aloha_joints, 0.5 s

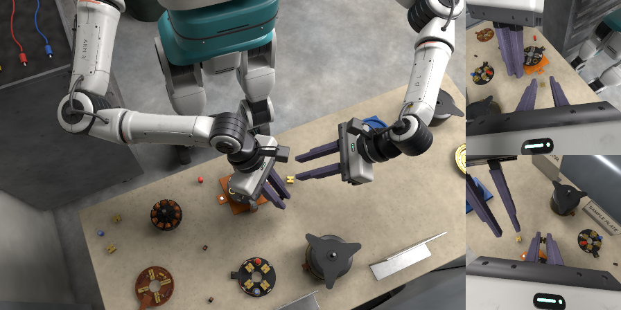R joints 66 27 -68 97 -121 71 19, 560 -15 935, 38 38 -84, 71 -71 0, 16. L joints 79 32 -84 72 -60 76 -76, 504 56 943, -22 -61 -76, -94 34 0, 34. Torso joints 382. Base. Camera 747 -205 1788, -35 13 -93, 30 95 1
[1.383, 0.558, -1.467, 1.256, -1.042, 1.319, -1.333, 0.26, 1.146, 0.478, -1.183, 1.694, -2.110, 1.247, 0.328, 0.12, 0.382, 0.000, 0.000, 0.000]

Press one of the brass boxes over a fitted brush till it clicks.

[1.354, 0.507, -1.506, 1.226, -1.050, 1.252, -1.347, 0.26, 1.089, 0.670, -1.150, 1.902, -2.029, 1.237, 0.253, 0.00, 0.383, 0.000, 0.000, 0.000]
